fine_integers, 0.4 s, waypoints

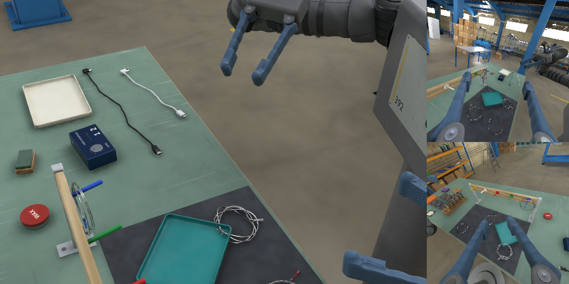R 424 -27 1237, 52 66 -53, 79 -61 1, 44. L 332 348 1254, 68 -73 -7, -73 -68 8, 124. Camera 566 682 1660, -10 -77 -63, -99 12 0
42387,-2683,123669,-21862,-10775,-12133,4397,33156,34753,125398,18132,-7032,16314,12400

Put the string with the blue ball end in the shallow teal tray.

53649,2169,112975,-24629,-6995,-12244,3372,33159,34780,125388,18123,-7032,16313,12400
